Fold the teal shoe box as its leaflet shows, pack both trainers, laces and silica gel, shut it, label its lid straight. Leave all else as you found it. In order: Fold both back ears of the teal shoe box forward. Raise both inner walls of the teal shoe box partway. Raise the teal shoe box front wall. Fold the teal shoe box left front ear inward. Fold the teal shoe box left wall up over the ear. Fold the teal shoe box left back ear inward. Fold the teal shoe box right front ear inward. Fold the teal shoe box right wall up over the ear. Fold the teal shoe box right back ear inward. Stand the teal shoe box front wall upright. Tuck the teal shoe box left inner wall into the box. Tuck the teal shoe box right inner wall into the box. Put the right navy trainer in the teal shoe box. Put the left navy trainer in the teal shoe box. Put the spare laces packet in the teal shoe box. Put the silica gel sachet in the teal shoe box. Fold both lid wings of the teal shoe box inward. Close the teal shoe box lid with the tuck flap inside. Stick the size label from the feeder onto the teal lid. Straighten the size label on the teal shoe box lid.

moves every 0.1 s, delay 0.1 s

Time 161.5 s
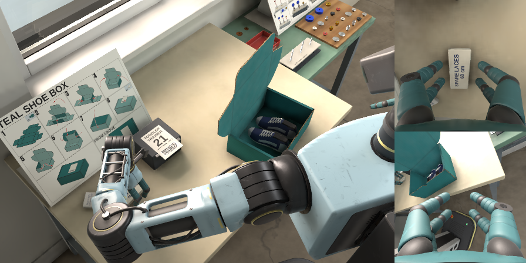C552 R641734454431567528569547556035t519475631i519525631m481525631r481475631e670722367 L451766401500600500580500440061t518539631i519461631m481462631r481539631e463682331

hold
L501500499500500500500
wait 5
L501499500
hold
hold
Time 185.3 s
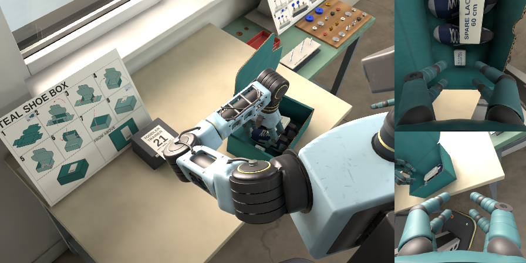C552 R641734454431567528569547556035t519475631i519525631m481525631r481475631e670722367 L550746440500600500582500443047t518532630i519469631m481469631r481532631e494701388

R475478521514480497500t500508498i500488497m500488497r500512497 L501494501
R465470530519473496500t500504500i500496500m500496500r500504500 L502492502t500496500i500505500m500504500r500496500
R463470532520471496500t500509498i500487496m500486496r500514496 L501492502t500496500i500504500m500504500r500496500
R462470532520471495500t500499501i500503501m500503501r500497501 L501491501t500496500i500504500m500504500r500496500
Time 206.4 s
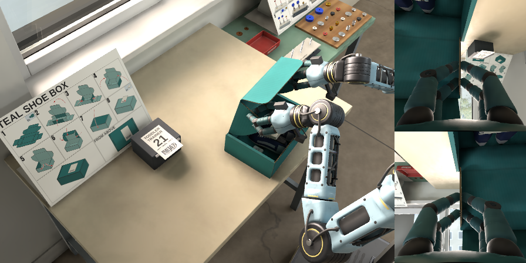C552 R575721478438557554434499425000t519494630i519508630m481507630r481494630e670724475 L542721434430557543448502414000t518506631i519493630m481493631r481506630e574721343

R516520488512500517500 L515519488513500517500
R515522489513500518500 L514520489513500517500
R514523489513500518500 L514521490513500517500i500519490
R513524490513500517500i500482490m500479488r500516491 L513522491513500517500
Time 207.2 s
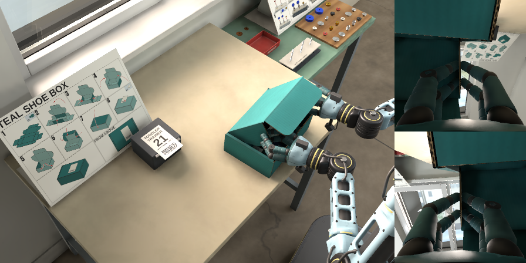C552 R584734471424511564435495424000t518494630i519508630m481508630r481495630e693723473 L551734427416512553447505415000t518506631i519492630m481493631r481506630e585721323

R503510498504499506500 L504507498
hold
Lt500484492m500525485r500483491
hold
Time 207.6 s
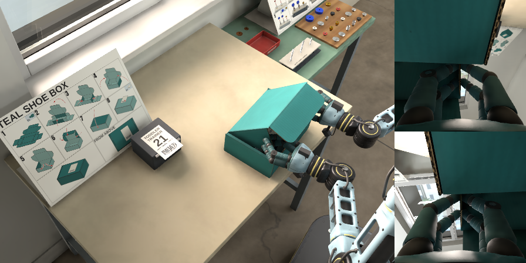C552 R586738470423498564436494423000t518494630i519508630m481508630r481494630e693723472 L553738426416499554446506416000t518505631i519492631m481493631r481506630e587722323

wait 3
L500499500
hold
hold
Lt500492496i500510495m500513493r500491496
L500499500t500499500i500499500m500501500r500501500
Lt500502500i500498500m500498500r500502500
Lt500504500i500496500m500496500r500504500
Rt500515492m500478487r500516492 Lt500511500i500490500m500490500r500510500
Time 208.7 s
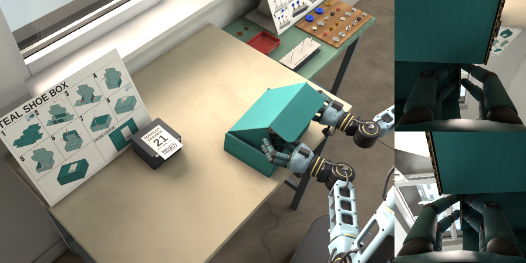C552 R586738470423498564436494423000t518494630i519508630m481508630r481494630e693723472 L552738426416499554446506416001t518508631i519490631m481491632r481509631e587722323

Lt500525499i500478500m500478499r500524500
Rm500479488 Lt500537497i500469500m500469499r500532500
Lt500537496i500473500m500472499r500528500
Lt500517500
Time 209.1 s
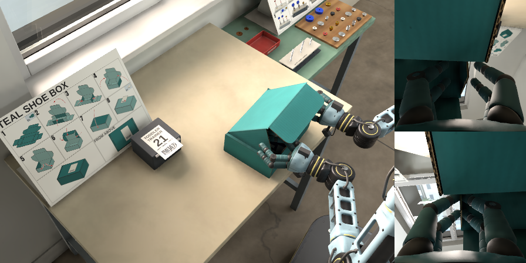C552 R585738470423498564436494423000t518494630i519508630m481508630r481495630e693723472 L552738426416499554446507416055t518538630i519467631m481468631r481533631e587722323

Lt500502502
Lt500495502m500496500
Li500498500r500502500
hold
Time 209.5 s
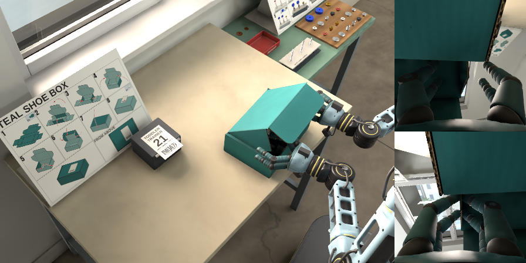C552 R585738470423498564436494423000t518494630i519508630m481508630r481495630e693723472 L552738426416499554446507416075t518547631i519455631m481455631r481545631e587722323

hold
L506499495
L515499484
L519499472500504499500
Rm500478488r500515493 L515500461500509496500
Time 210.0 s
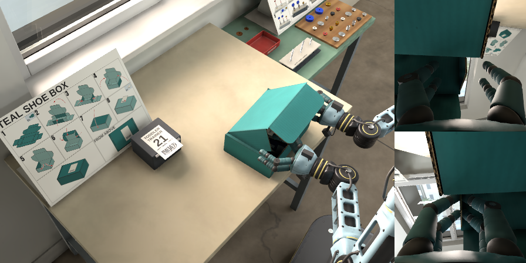C552 R585738470423498564436494423000t518494630i519508630m481508630r481495630e693723472 L555738423416500554446507416076t518546631i519454631m481454631r481546631e587721322

L500502456501515490500
L482502455502520482500
L465499465504518474500
R500500500 L455494482507511469500
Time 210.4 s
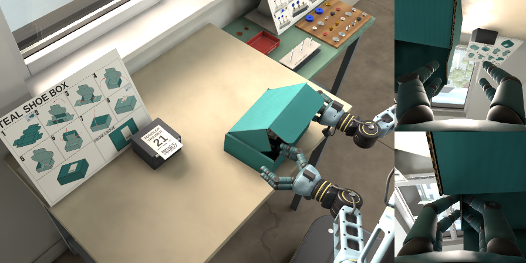C552 R585738470423498564436495423000t518494630i519508630m481508630r481495630e693723472 L554739408429510569433517428076t518546631i519454631m481454631r481546631e580706305

L453488500509502466500
L455483515510495465500
L460478524510492465500
L465475530510491466500
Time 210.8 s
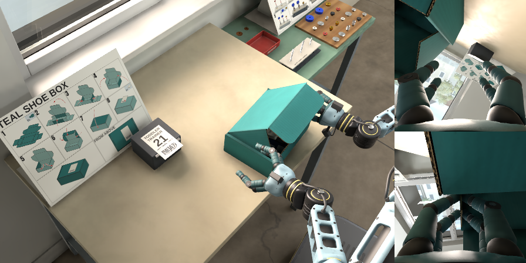C552 R585738470423498564436494423000t518494630i519508630m481508630r481495630e693723472 L538735408439530573446551434076t518546631i519454631m481454631r481546631e568687299

L471472534509491465500
L477470537508492465500
L485467538507493464500
L492465538506495463500
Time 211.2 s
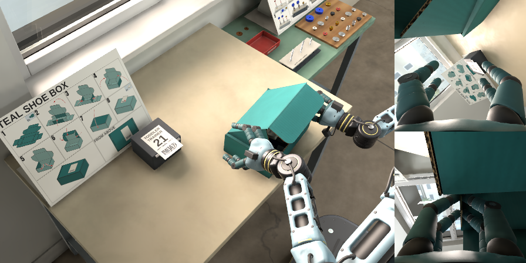C552 R585738470423498564436494423000t518494630i519508630m481508630r481495630e693723472 L527726420447546571480575437076t518546631i519454631m481454631r481546631e562688305

L502462538503497462500
L512461537499500462500e473497541
L525462535494501463500
L538466531489501465500
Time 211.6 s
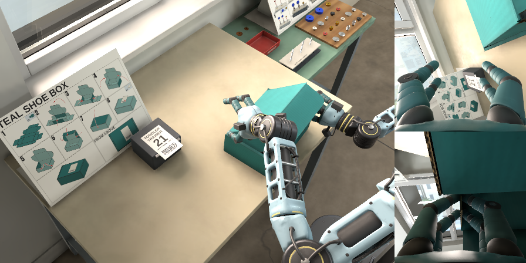C552 R585738470423498564436494423000t518494630i519508630m481508630r481495630e693723472 L528713434469563571519577440076t518546631i519454631m481454631r481546631e553689317

L550474526482500469500
L557484522476497473500
L560495517471492479500
L558506514469487484500
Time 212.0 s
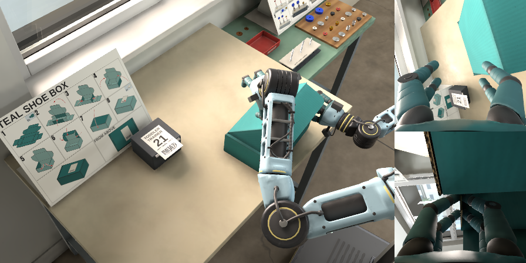C552 R585738470423498564436494423000t518494630i519508630m481508630r481495630e693723472 L545705443495583555545551427076t518546631i519454631m481454631r481546631e545688339

L554515511469483489500e502490571
L549521511470479492500e505482564
L542525510472478495500e506476555
L534527509476479498500e508475547
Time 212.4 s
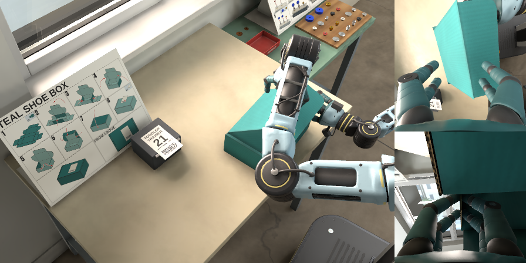C552 R585738470423498564436494423000t518494630i519508630m481508630r481495630e693723472 L563711447501598520566515426076t518546631i519454631m481454631r481546631e544684364

L522528507483483500500e508484533
L509527505491490500500e506496517
L501522503e503503505
L498513501
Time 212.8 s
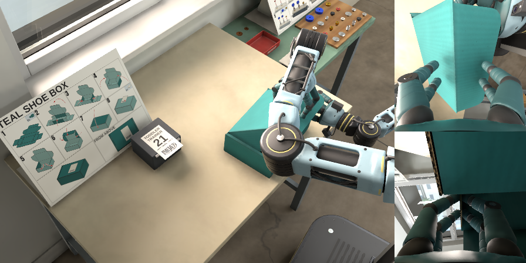C552 R585738470423498564436494423000t518494630i519508630m481508630r481495630e693723472 L570721449500600500579500439076t518546631i519454631m481454631r481546631e547678377

hold
hold
hold
hold
hold
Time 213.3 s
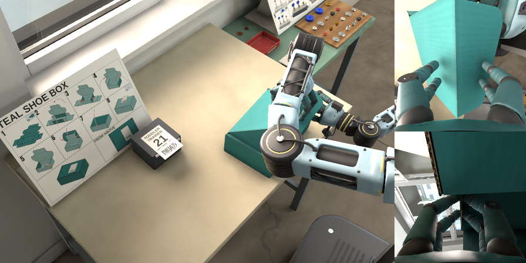C552 R585738470423498564436494423000t518494630i519508630m481508630r481495630e693723472 L570723449500600500579500439076t518546631i519454631m481454631r481546631e547679377

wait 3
Rt500508497i500491496m500488495r500507497
Rt500501500i500501500m500501500r500501500
Rt500498500i500502500m500502500r500498500
Rt500496500i500504500m500504500r500496500 L500501499
Rt500489500i500510500m500510500r500487500
Rt500474500i500523501m500523500r500474500 Lr500499500
Rt500464498i500528501m500527500r500470500
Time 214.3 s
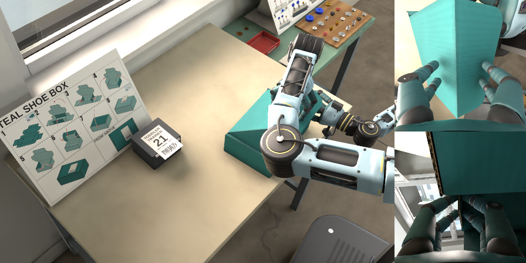C552 R585738471423499564436494423008t518488631i519512630m481513631r481490631e693723472 L570723449500600500579500439076t518546631i519454631m481454631r481546631e547679377

Rt500477500i500521501 L501499499
Rt500491500i500512500
Rt500501501r500495500
hold
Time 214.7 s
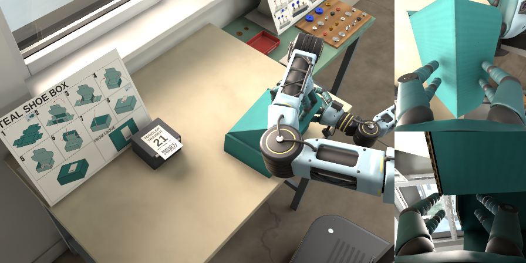C552 R585738470423499564436494423064t518458631i519538632m481538631r481462631e693723472 L570723449500600500579500439076t518546631i519454631m481454631r481546631e547679377

hold
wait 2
R508499496
R520499490
R532500492502498498500 L501500499
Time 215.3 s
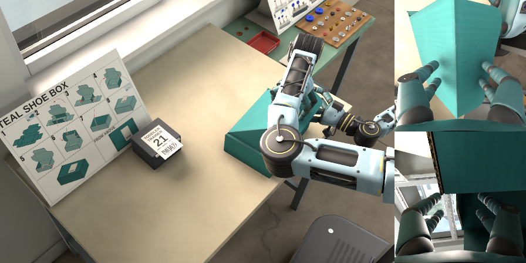C552 R587738470423499564436494423064t518460631i519539631m481540631r481460631e693723472 L570723449500600500579500439076t518546631i519454631m481454631r481546631e547679377

R539501503505493495500
R536502521511487491500
R527502538516481487500
R514499547521478484500 Lr500501500
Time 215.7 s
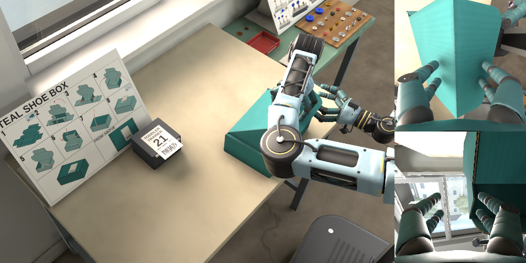C552 R599738472417500555445505417064t518460631i519540631m481540631r481460631e703715479 L570723449500600500579500439076t518546631i519454631m481454631r481545631e547679377

R500494548523476484500
R488491543524476484500
R476487537525477485500
R466484531526477485500
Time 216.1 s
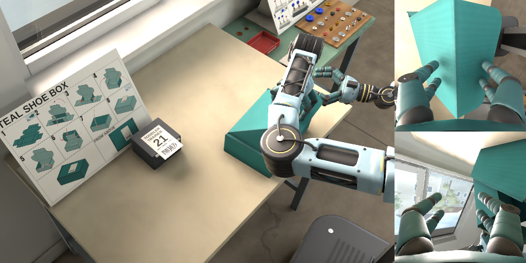C552 R598737488405506529475537411064t518460631i519540631m481540631r481460631e709694497 L570723450500600500579500439076t518546631i519454631m481454631r481546631e547679377

R457482526526476485500 Lr500499500
R451482520525475486500
R446482515525475486500
R443483508524474486500
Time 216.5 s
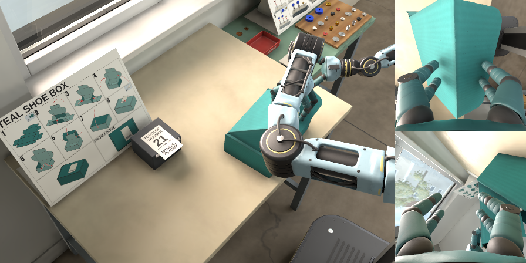C552 R582732497402517504509565425064t518460631i519540631m481540631r481460631e704686503 L570723449500600500579500439076t518546631i519454631m481454631r481546631e547679377

R441484503523473487500
R442487499522472488500
R445491496522471488500
R449495492522471488500
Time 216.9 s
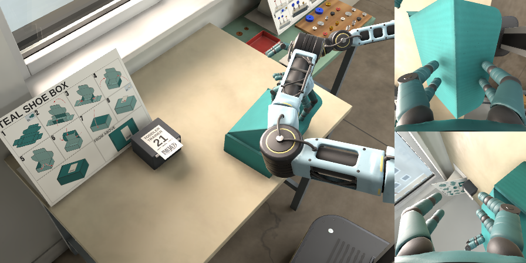C552 R562727498408534479540579454064t518460631i519540631m481540631r481460631e689690507 L570723449500600500579500439076t518546631i519454631m481454631r481546631e547679377

R452499489521470488500
R458504486521470489500
R464509484521470489500
R472515483521470490500
